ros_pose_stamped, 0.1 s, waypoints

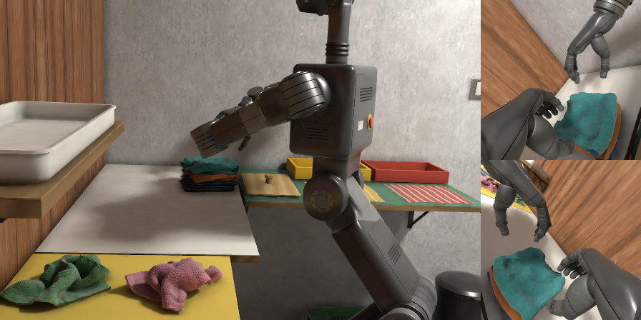R 480 -250 979, 13 34 -93, 33 87 37, 53, tips 15 13 125, 21 81 125, 4 81 126, -13 81 122, -27 83 109. L 391 -144 980, 37 -2 -93, -93 5 -38, 54, tips 15 -13 124, 21 -81 125, 4 -82 125, -13 -82 122, -28 -84 109. Base. Camera -424 1400 1283, 44 -87 -20, -89 -46 5
right_pose: {position: {x: 0.4804, y: -0.2504, z: 0.9789}, orientation: {x: 0.179, y: 0.966, z: 0.183, w: 0.035}}
right_gripper: {position: 0.0531}
right_thumb: {thumb_x: 0.0148, thumb_y: 0.0131, thumb_z: 0.1246}
right_index: {index_x: 0.0212, index_y: 0.0811, index_z: 0.1255}
right_middle: {middle_x: 0.0040, middle_y: 0.0811, middle_z: 0.1256}
right_ring: {ring_x: -0.0127, ring_y: 0.0813, ring_z: 0.1219}
right_little: {little_x: -0.0274, little_y: 0.0830, little_z: 0.1093}
left_pose: {position: {x: 0.3908, y: -0.1436, z: 0.9804}, orientation: {x: -0.675, y: 0.713, z: -0.140, w: 0.130}}
left_gripper: {position: 0.0541}
left_thumb: {thumb_x: 0.0152, thumb_y: -0.0125, thumb_z: 0.1241}
left_index: {index_x: 0.0209, index_y: -0.0814, index_z: 0.1251}
left_middle: {middle_x: 0.0039, middle_y: -0.0819, middle_z: 0.1251}
left_ring: {ring_x: -0.0128, ring_y: -0.0820, ring_z: 0.1221}
left_little: {little_x: -0.0277, little_y: -0.0838, little_z: 0.1094}
base: {forward: 0.0000, left: 0.0000, turn_left: 0.000}

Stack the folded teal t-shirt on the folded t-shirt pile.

right_pose: {position: {x: 0.5133, y: -0.2438, z: 0.9989}, orientation: {x: 0.181, y: 0.974, z: 0.136, w: 0.027}}
right_gripper: {position: 0.0600}
right_thumb: {thumb_x: 0.0149, thumb_y: 0.0093, thumb_z: 0.1246}
right_index: {index_x: 0.0212, index_y: 0.0844, index_z: 0.1254}
right_middle: {middle_x: 0.0041, middle_y: 0.0843, middle_z: 0.1255}
right_ring: {ring_x: -0.0126, ring_y: 0.0844, ring_z: 0.1218}
right_little: {little_x: -0.0274, little_y: 0.0860, little_z: 0.1093}
left_pose: {position: {x: 0.4067, y: -0.1094, z: 1.0001}, orientation: {x: -0.661, y: 0.735, z: -0.111, w: 0.100}}
left_gripper: {position: 0.0590}
left_thumb: {thumb_x: 0.0153, thumb_y: -0.0101, thumb_z: 0.1241}
left_index: {index_x: 0.0208, index_y: -0.0832, index_z: 0.1250}
left_middle: {middle_x: 0.0039, middle_y: -0.0837, middle_z: 0.1250}
left_ring: {ring_x: -0.0128, ring_y: -0.0846, ring_z: 0.1221}
left_little: {little_x: -0.0277, little_y: -0.0868, little_z: 0.1094}
base: {forward: 0.0001, left: 0.0001, turn_left: -0.001}
